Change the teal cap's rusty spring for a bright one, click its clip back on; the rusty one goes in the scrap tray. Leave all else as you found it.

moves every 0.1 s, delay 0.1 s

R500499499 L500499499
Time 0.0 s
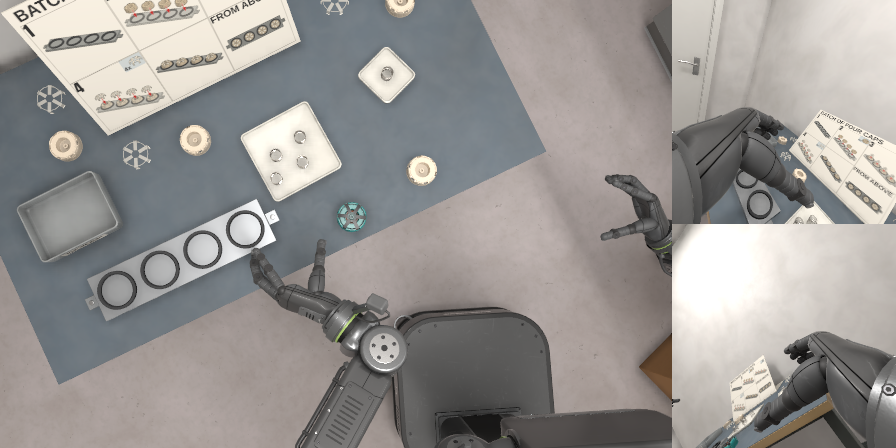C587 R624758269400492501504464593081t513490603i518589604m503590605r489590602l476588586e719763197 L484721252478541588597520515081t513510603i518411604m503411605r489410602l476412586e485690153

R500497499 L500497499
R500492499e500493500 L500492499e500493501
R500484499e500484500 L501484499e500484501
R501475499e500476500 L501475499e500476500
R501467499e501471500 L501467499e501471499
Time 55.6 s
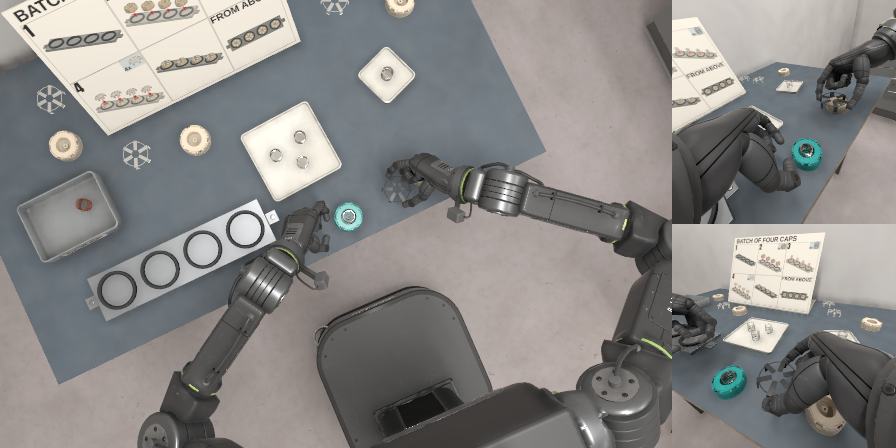C587 R530771281444576469451500587034t513507605i513568605m506538553r491536547l482535543e639736248 L499768263550587499498500400011t514477590i515444592m505464562r492466555l483467550e437743176

R445511468 Li500502500
R451513471501501500500 Li500501500
R460514476 Lt500498499i501506498m500500499r500500499
R475515484 Lt499500500i500501500m500500501r499500500
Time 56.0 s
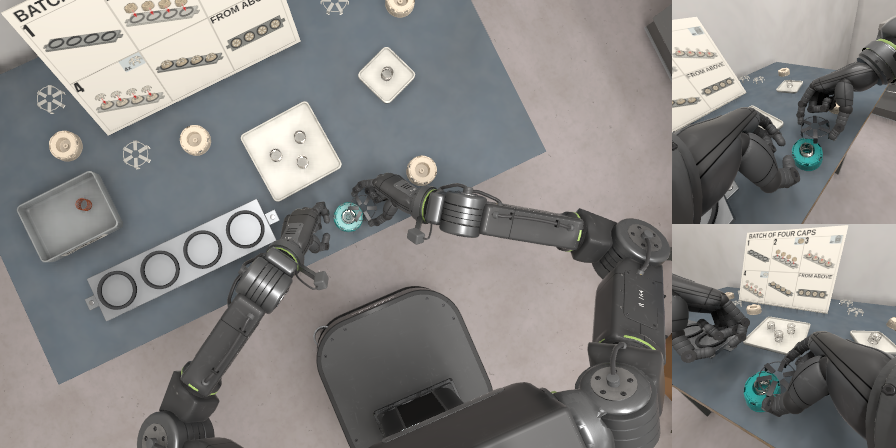C587 R514775272444577469451500587034t513507605i513568605m506538553r491536547l482535543e626747249 L499769263550587499498500400008t515475590i515447592m505464562r492466555l483467550e437743176

R486515491 Lt500499500i500499500
Li499497501m500500501r500500501
hold
R500502499
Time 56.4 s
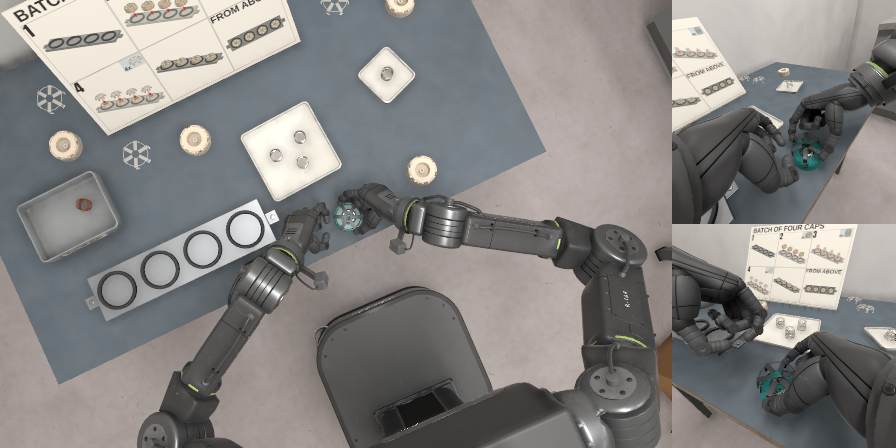C587 R509779269444577469452500588034t513507605i513568605m506538553r491536547l482535543e619753247 L499769263550587499498500400006t515474590i515447592m505464563r492466556l482467550e437743176

hold
Lt500501500
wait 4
R501499500
hold
hold
hold
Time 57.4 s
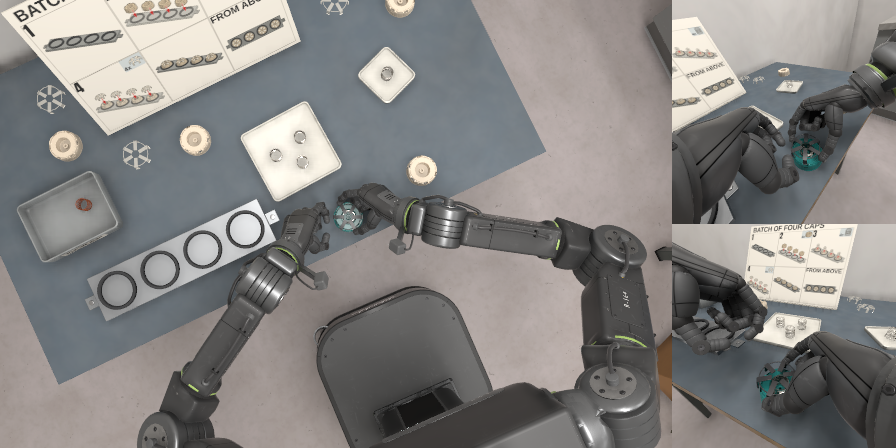C587 R509779269443577469452499588034t513507605i513568605m506538553r491536547l482535543e619753247 L499769263550587499498500400007t515475590i515447592m505464563r492466556l482467550e437743176

R501501500
R502502500
R503503500499500500500
R503504500
R502504500
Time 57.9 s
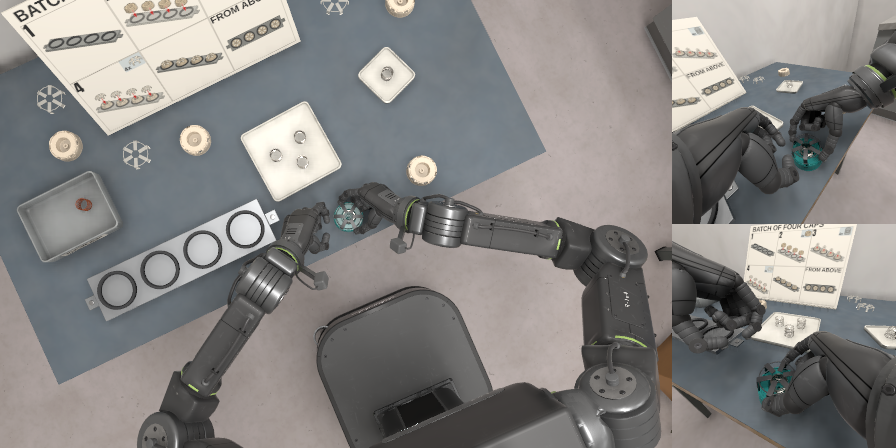C587 R510780270443576469452500588034t513507605i513568605m506538553r491536547l482535543e620753246 L499769263550586499498500400007t515475590i515447592m505464563r492466556l482467550e437743176

R501504500
R500503499
R500502499t500513499
hold
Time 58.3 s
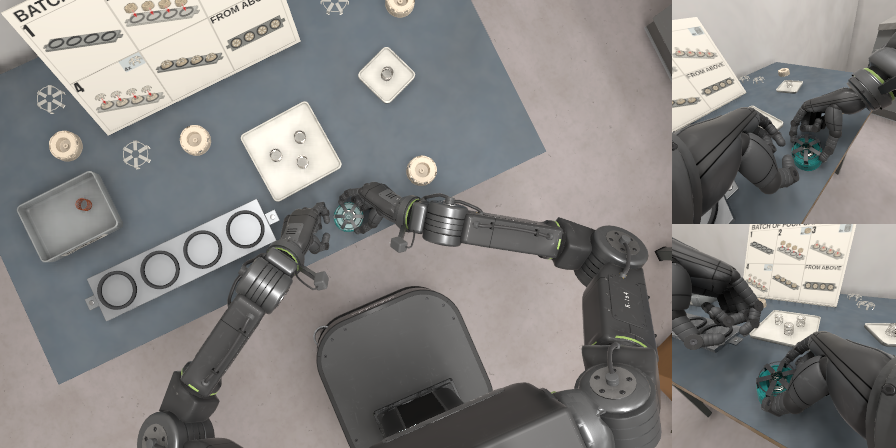C587 R510781270443576469452500588034t513507605i513568605m506538553r491536547l482535543e620753246 L499768263550587499498500400007t515475590i515447592m505464563r492466556l482467550e437743176

hold
R501497499
R501494499
R501493499
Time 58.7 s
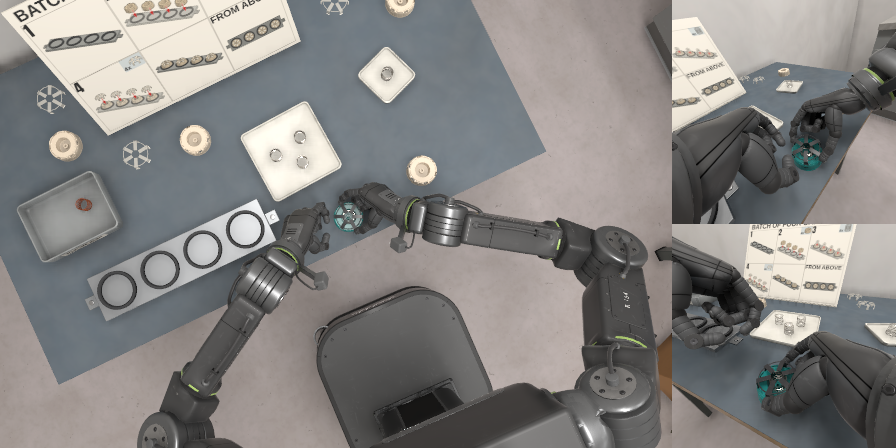C587 R510781270443576469452500588034t513507605i513569605m506538553r491536547l482535543e620753246 L499769263550586499498500400007t515475590i515447592m505464563r492466556l482467550e437743176

hold
hold
hold
R500499500
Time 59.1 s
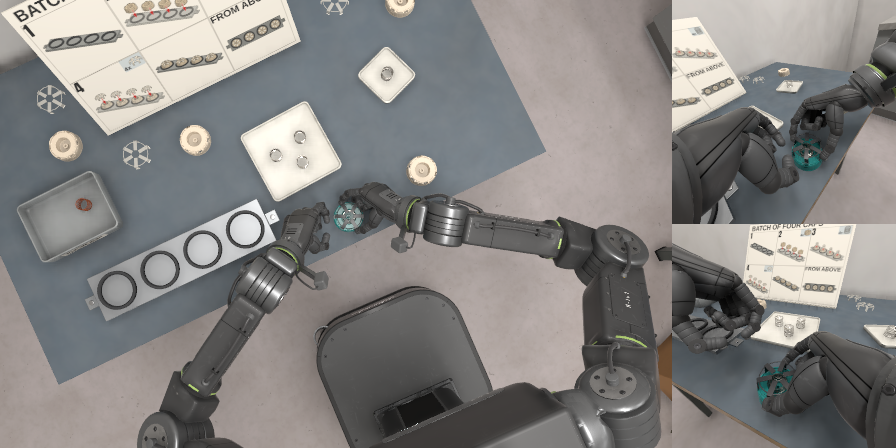C587 R510780270443576469452500588034t512507605i513569605m506538553r491536547l482535543e620752246 L499768263550586499498500400007t515475590i515447592m505464563r492466556l482467550e437743176

hold
hold
R500501499500501501500
R500503499499501502500
R500505499
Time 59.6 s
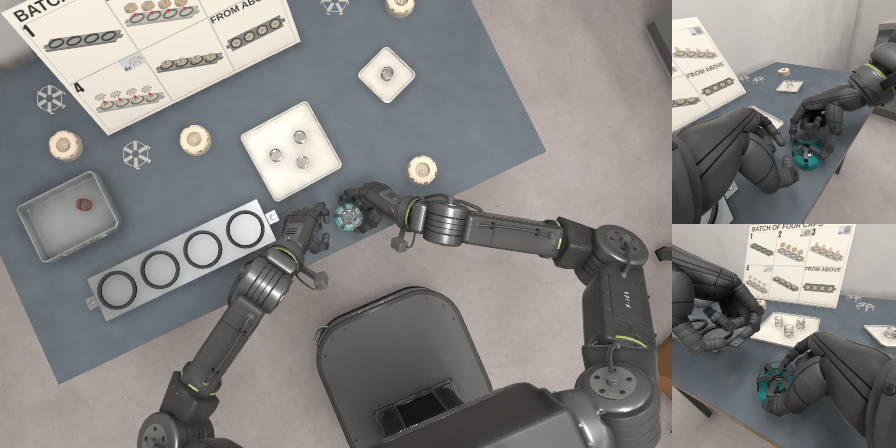C587 R510780270443576469452500588034t512507605i513569605m506538553r491536547l482535543e620753247 L499769263550587499498500400007t515475590i515447592m505464563r492466556l482467550e437743176

R500505499
R500504499
hold
hold
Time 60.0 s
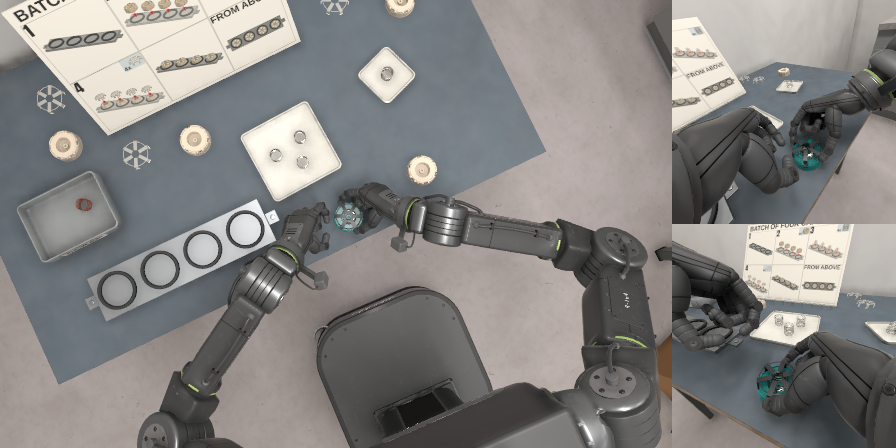C587 R510781270442575468453500588034t512507605i513569605m506538553r491536547l482535543e620753246 L499769263550587499498500400007t515475590i515447592m505464563r492466556l482467550e437743176

hold
hold
hold
R501501499 L514516508
R501502499 L526532516500501500500
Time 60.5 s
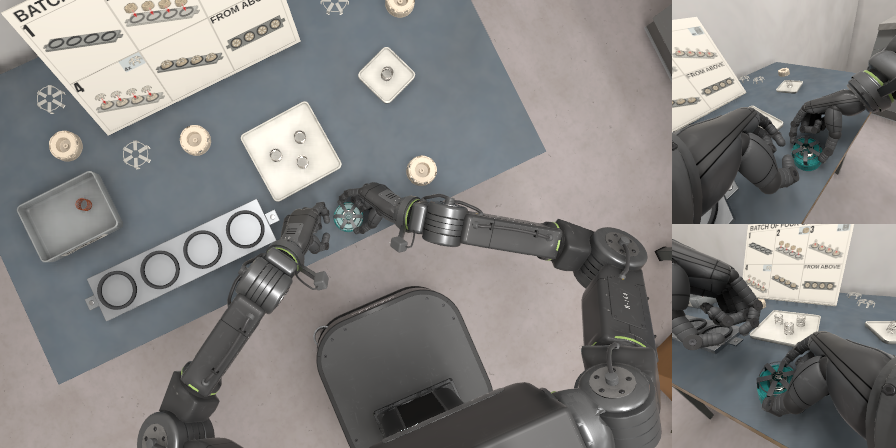C587 R510781270442575468453500588034t512507605i513569605m506538553r491536547l482535543e620753245 L499769263550586499498500400007t515475590i515447592m505464563r492466556l482467550e437743176

R501504499 L533543521
R501504500 L530543519501501501500
L522535512
L513528505
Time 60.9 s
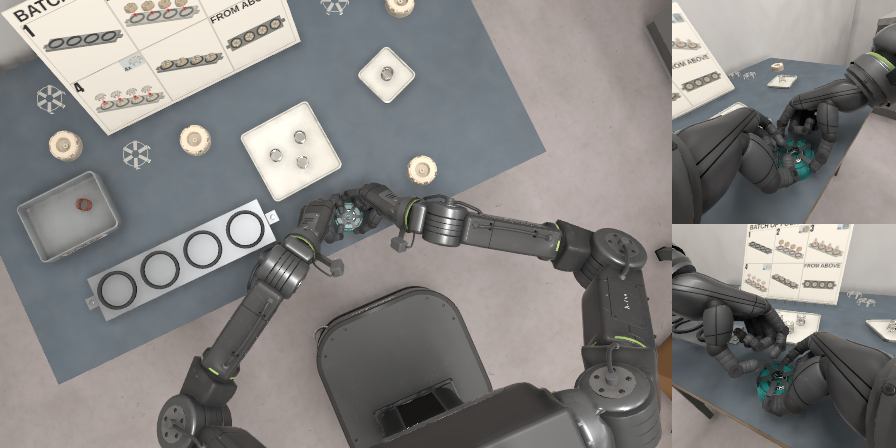C587 R510782270442575468453500588034t513507605i513569605m506538553r491536547l482535543e620754245 L507779268550586498497499400007t515475590i515447592m505464563r492466556l482467550e444749181

L507518501
hold
R498500499t496511499i503486499 Lt498501502
Li499496504
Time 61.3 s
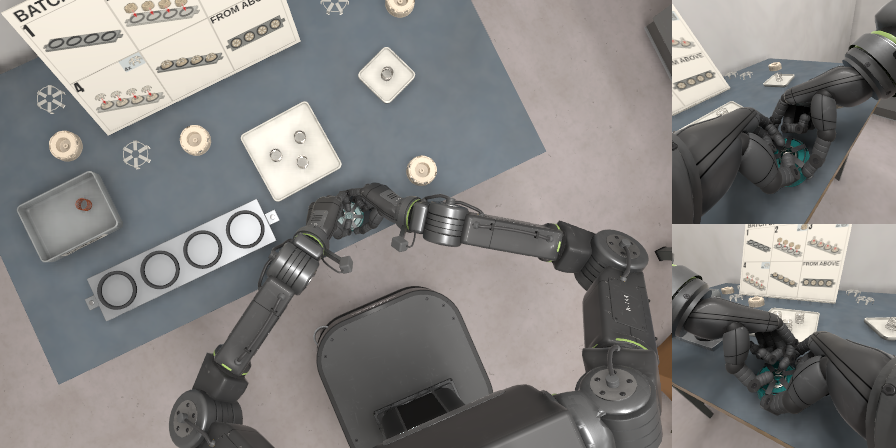C587 R510783270442575468453501588034t515508605i511570605m506538553r491536547l482535543e620754245 L509783270550587501498503400005t516474589i515449589m505464563r492466556l482467550e447751182

Lt498501503
Rt495512499 Lt497501503i499495505
Li499494505
Rt494512499 L504514499t496501503
Lt496502504i498493506
L504515499i498492506
Lt495502504
